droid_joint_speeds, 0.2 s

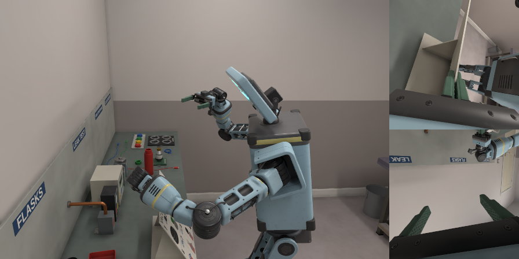R joints 71 42 -13 128 -100 64 10, 423 -145 1396, 58 81 -7, -81 57 -11, 110. L joints 74 48 -52 83 114 -96 -28, 468 235 1076, -24 -65 -72, -82 -25 51, 3. Torso joints 505. Base. Camera 133 1342 1776, 17 -93 -32, -98 -19 2

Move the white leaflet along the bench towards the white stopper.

[0.00, 0.00, 0.00, 0.01, 0.00, 0.00, 0.01, 0.00, 0.00, 0.01, 0.00, 0.01, 0.00, 0.00, 0.00, 1.00, 0.000, -0.045, 0.119, 0.00]
